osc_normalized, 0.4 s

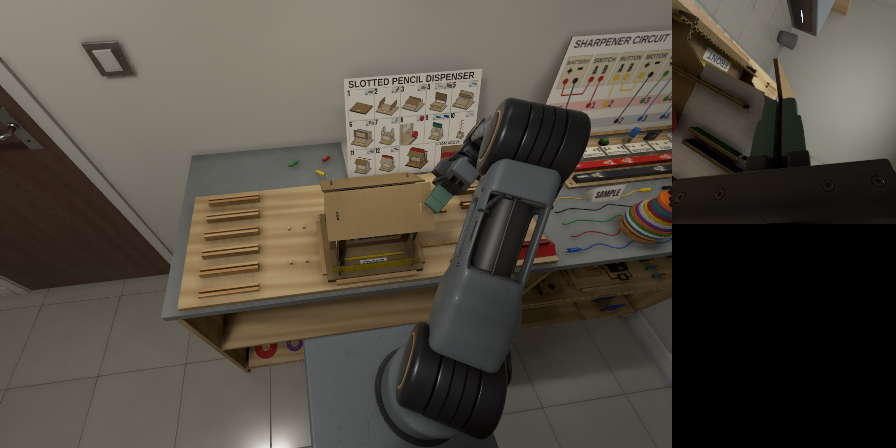R 409 -120 213, -55 71 -44, -57 6 82, 3. Base. Head -8 55. Camera 12 156 753, 57 -8 -82, -14 -99 0

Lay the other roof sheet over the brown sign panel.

[0.019, 0.001, -0.029, -0.004, -0.011, 0.003, 1.00, 0.000, 0.000, 0.000, 0.000, 0.000]
